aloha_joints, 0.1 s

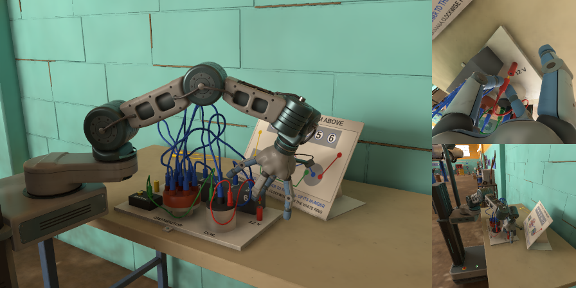R joints 49 11 59 62 -65 78 173, 451 -377 78, -5 46 -89, -99 -16 -2, 7, tips 0 -13 157, 97 0 156, 0 13 157, -97 0 156. Torso joints 598. Base. Camera -454 -994 529, 73 62 -27, 64 -77 -2
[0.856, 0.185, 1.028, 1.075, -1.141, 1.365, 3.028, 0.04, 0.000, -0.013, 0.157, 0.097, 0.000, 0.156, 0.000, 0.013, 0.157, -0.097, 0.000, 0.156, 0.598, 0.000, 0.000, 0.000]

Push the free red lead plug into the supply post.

[0.860, 0.186, 1.029, 1.080, -1.146, 1.362, 3.029, 0.00, 0.000, -0.004, 0.152, 0.097, 0.000, 0.155, 0.000, -0.003, 0.148, -0.097, 0.000, 0.156, 0.597, 0.000, 0.000, 0.000]
